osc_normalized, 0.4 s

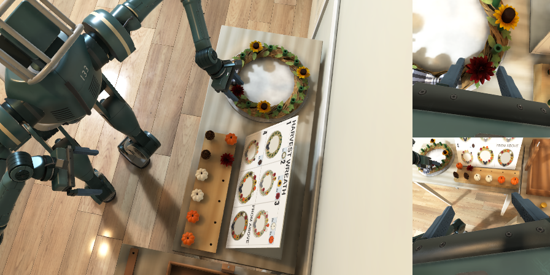R 357 -121 1126, 47 60 -65, 80 -59 3, 110. L 398 464 854, 53 24 -82, 42 -91 1, 62. Base. Camera 854 -151 2336, -26 25 -93, 73 69 -2

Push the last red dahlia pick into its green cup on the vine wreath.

[0.000, 0.000, 0.000, 0.000, 0.000, 0.000, -1.00, -0.022, -0.043, 0.181, -0.001, 0.001, -0.014, -0.21, 0.000, 0.000, 0.000]
